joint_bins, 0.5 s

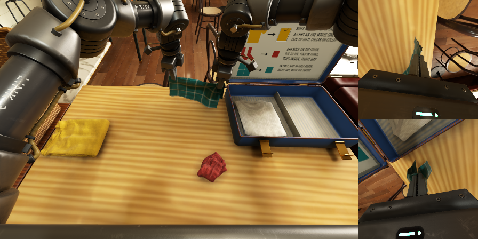R joints 112 14 -118 82 -70 14 84, 627 -170 147, 17 -5 -98, -94 28 -17, 2. L joints 109 -10 -128 50 -60 33 49, 686 24 146, 17 -5 -98, 94 -28 18, 2. Torso joints 650. Base. Head 0 52. Camera 126 -1 559, 61 0 -79, 0 -100 0

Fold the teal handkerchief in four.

123 133 132 169 131 88 162 6 127 156 151 193 137 69 157 4 128 128 128 128 128 128
